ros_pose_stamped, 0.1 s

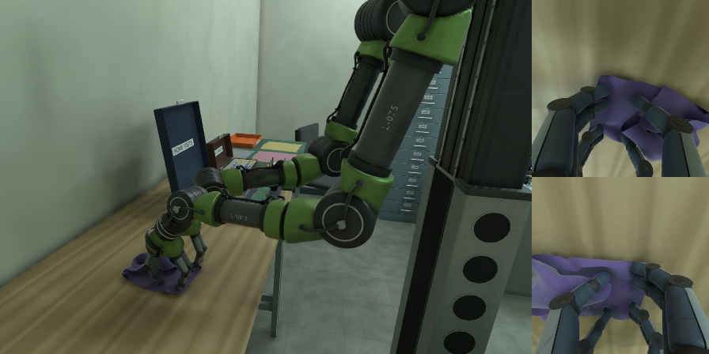R 552 15 839, -2 10 -99, -100 -3 2, 30, tips 0 -24 146, 12 23 147, -12 23 147. L 557 97 839, -2 -11 -99, 100 3 -2, 30, tips 0 24 145, 12 -23 146, -12 -23 147. Base. Camera 227 762 1356, 14 -94 -31, -99 -16 5
right_pose: {position: {x: 0.5521, y: 0.0149, z: 0.8392}, orientation: {x: -0.716, y: 0.696, z: 0.045, w: 0.028}}
right_gripper: {position: 0.0296}
right_thumb: {thumb_x: 0.0000, thumb_y: -0.0235, thumb_z: 0.1460}
right_index: {index_x: 0.0115, index_y: 0.0234, index_z: 0.1468}
right_middle: {middle_x: -0.0115, middle_y: 0.0229, middle_z: 0.1467}
left_pose: {position: {x: 0.5572, y: 0.0971, z: 0.8395}, orientation: {x: 0.694, y: 0.718, z: -0.045, w: 0.031}}
left_gripper: {position: 0.0302}
left_thumb: {thumb_x: 0.0000, thumb_y: 0.0241, thumb_z: 0.1454}
left_index: {index_x: 0.0115, index_y: -0.0230, index_z: 0.1461}
left_middle: {middle_x: -0.0115, middle_y: -0.0234, middle_z: 0.1468}
base: {forward: 0.0000, left: 0.0000, turn_left: 0.000}

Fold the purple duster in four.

right_pose: {position: {x: 0.5519, y: 0.0152, z: 0.8358}, orientation: {x: -0.717, y: 0.696, z: 0.045, w: 0.028}}
right_gripper: {position: 0.0298}
right_thumb: {thumb_x: 0.0000, thumb_y: -0.0236, thumb_z: 0.1460}
right_index: {index_x: 0.0115, index_y: 0.0231, index_z: 0.1468}
right_middle: {middle_x: -0.0115, middle_y: 0.0232, middle_z: 0.1467}
left_pose: {position: {x: 0.5568, y: 0.0970, z: 0.8355}, orientation: {x: 0.694, y: 0.718, z: -0.045, w: 0.031}}
left_gripper: {position: 0.0307}
left_thumb: {thumb_x: 0.0000, thumb_y: 0.0242, thumb_z: 0.1457}
left_index: {index_x: 0.0115, index_y: -0.0235, index_z: 0.1467}
base: {forward: 0.0000, left: -0.0002, turn_left: 0.000}
